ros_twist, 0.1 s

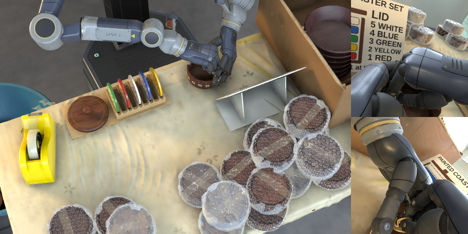R 544 31 32, 33 28 -90, 54 73 42, 0, tips 17 43 122, 25 50 126, 5 34 118, -10 43 55, -22 42 51. L 519 5 40, -3 -82 -57, -100 6 -2, 96, tips 17 4 125, 31 -127 113, 4 -116 122, -13 -113 119, -28 -99 105. Camera 1364 -508 1408, -46 22 -86, 46 89 -2

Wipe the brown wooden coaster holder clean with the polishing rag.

right_twist: {linear: {x: 0.010, y: -0.008, z: 0.003}, angular: {x: -0.02, y: -0.07, z: -0.02}}
right_gripper: {position: 0.000}
right_thumb: {thumb_x: 0.000, thumb_y: 0.000, thumb_z: 0.000}
right_index: {index_x: 0.000, index_y: 0.000, index_z: 0.000}
right_middle: {middle_x: 0.000, middle_y: 0.000, middle_z: 0.000}
right_ring: {ring_x: 0.000, ring_y: 0.000, ring_z: 0.000}
right_little: {little_x: 0.000, little_y: 0.000, little_z: 0.000}
left_twist: {linear: {x: 0.000, y: 0.000, z: 0.000}, angular: {x: 0.00, y: 0.00, z: 0.00}}
left_gripper: {position: 0.096}
left_thumb: {thumb_x: 0.000, thumb_y: 0.000, thumb_z: 0.000}
left_index: {index_x: 0.000, index_y: 0.000, index_z: 0.000}
left_middle: {middle_x: 0.000, middle_y: 0.000, middle_z: 0.000}
left_ring: {ring_x: 0.000, ring_y: 0.000, ring_z: 0.000}
left_little: {little_x: 0.000, little_y: 0.000, little_z: 0.000}
